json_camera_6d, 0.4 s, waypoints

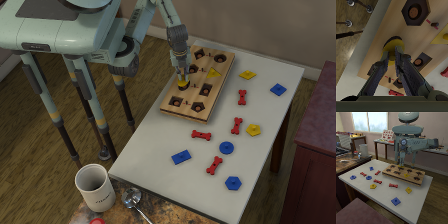R 67 -160 1923, 11 62 78, 98 -18 1, 13. Base. Camera 1501, -10 -62 -78
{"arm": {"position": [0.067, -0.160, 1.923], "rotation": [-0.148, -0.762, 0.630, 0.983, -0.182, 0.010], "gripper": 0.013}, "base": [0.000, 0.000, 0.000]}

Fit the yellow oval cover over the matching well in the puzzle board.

{"arm": {"position": [0.069, -0.146, 1.940], "rotation": [-0.156, -0.760, 0.630, 0.982, -0.189, 0.016], "gripper": 0.008}, "base": [0.000, 0.000, 0.000]}
